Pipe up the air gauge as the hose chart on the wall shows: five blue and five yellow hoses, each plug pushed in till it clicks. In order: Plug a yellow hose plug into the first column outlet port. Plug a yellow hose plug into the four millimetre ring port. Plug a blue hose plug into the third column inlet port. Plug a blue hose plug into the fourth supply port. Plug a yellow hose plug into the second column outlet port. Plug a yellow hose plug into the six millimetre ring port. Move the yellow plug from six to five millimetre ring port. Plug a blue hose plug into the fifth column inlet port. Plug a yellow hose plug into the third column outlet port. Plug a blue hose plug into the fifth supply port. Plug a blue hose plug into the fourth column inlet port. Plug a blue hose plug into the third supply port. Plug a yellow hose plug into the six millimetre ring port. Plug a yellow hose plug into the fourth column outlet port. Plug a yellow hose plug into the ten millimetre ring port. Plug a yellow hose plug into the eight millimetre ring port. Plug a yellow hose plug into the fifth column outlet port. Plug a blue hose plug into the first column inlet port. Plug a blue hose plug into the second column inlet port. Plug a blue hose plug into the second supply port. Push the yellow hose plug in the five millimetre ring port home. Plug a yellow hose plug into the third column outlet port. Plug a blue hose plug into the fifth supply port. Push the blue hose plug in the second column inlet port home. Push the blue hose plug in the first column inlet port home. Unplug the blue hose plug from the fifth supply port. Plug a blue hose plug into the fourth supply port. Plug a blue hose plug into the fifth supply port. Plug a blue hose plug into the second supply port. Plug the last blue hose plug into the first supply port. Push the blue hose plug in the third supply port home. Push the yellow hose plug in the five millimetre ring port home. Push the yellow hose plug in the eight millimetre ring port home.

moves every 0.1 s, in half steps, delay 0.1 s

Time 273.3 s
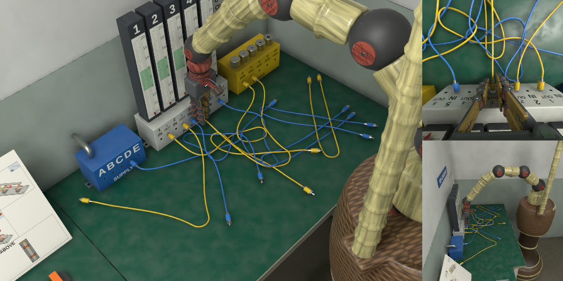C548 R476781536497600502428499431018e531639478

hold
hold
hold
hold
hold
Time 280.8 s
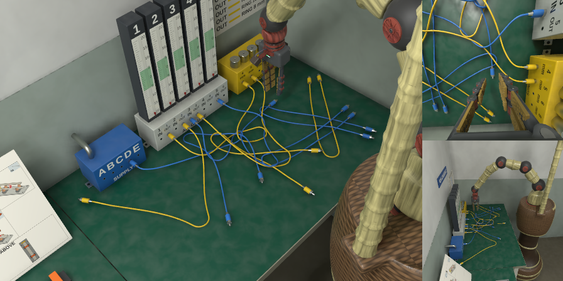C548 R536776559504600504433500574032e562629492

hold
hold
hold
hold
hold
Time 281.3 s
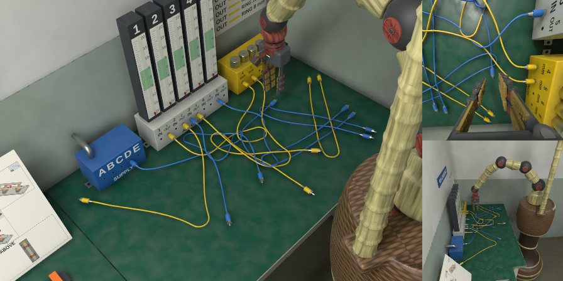C548 R536776559504600504433500574032e562629492

hold
hold
hold
hold
hold
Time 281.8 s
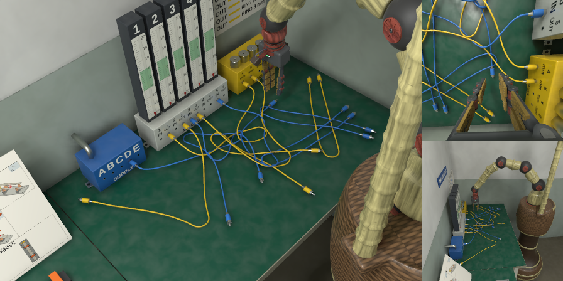C548 R536776559504600504433500574032e562629492

hold
hold
hold
hold
hold
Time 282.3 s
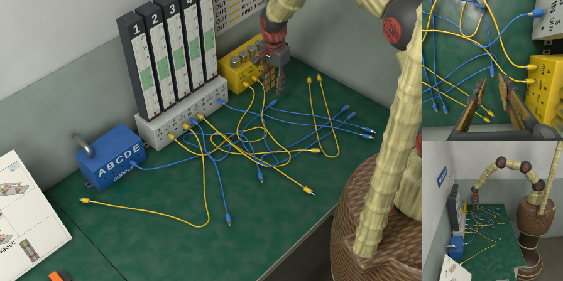C548 R536776559504600504433500574032e562629492

hold
hold
hold
hold
hold
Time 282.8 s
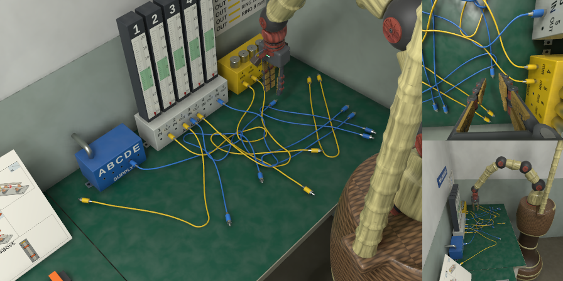C548 R536776559504600504433500574032e562629492

hold
hold
hold
hold
hold
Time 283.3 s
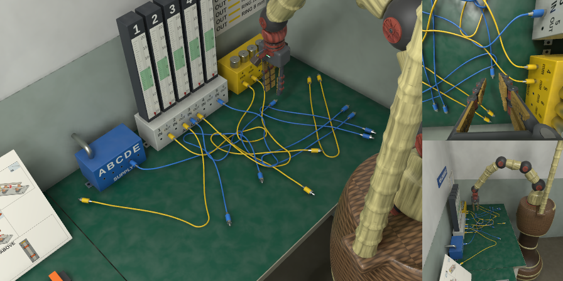C548 R536776559504600504433500574032e562629492

hold
hold
hold
hold
hold
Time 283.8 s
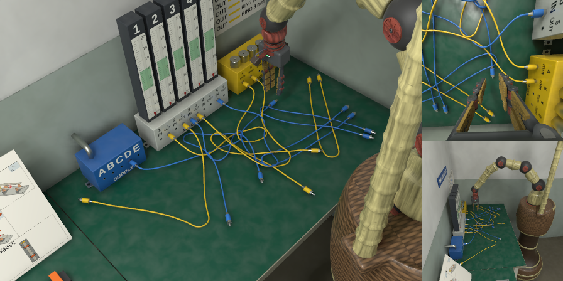C548 R536776559504600504433500574032e562629492

hold
hold
hold
hold
hold
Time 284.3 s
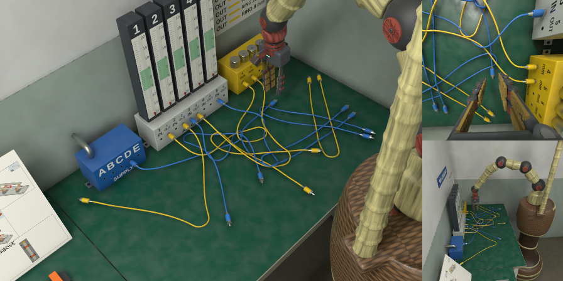C548 R536776559504600504433500574032e562629492

hold
hold
hold
hold
hold
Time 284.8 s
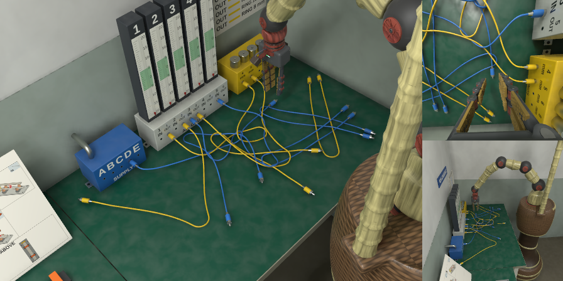C548 R536776559504600504433500574032e562629492

hold
hold
hold
hold
hold
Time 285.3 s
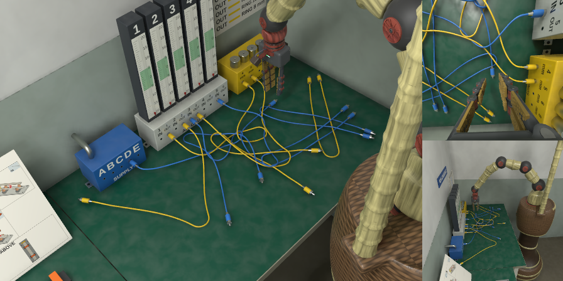C548 R536776559504600504433500574032e562629492

hold
hold
hold
hold
hold
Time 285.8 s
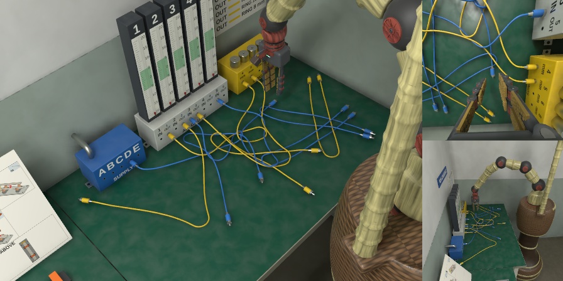C548 R536776559504600504433500574032e562629492

hold
hold
hold
hold
hold
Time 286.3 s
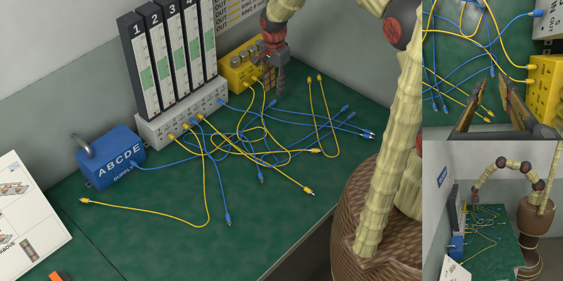C548 R536776559504600504433500574032e562629492

hold
hold
hold
hold
hold
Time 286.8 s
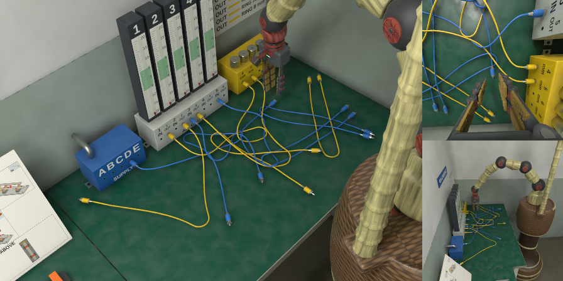C548 R536776559504600504433500574032e562629492

hold
hold
hold
hold
hold
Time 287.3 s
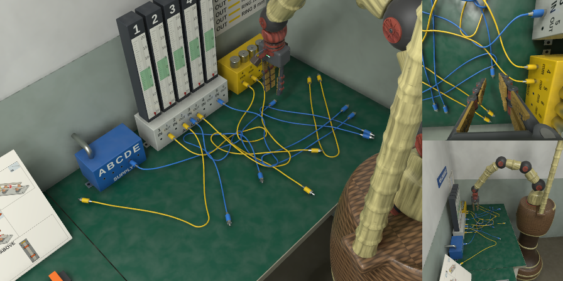C548 R536776559504600504433500574032e562629492

hold
hold
hold
hold
hold
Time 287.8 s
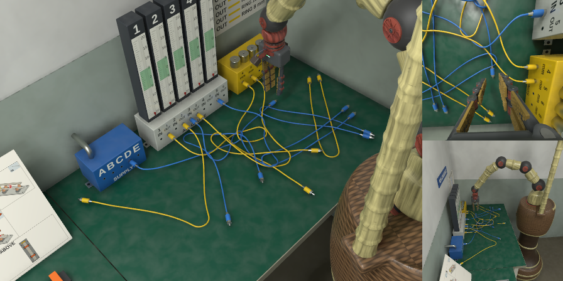C548 R536776559504600504433500574032e562629492

hold
hold
hold
hold
hold
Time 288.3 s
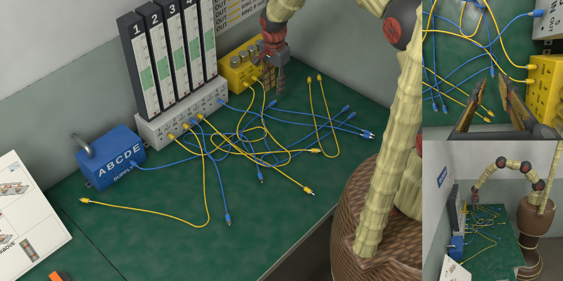C548 R536776559504600504433500574032e562629492

hold
hold
hold
hold
hold
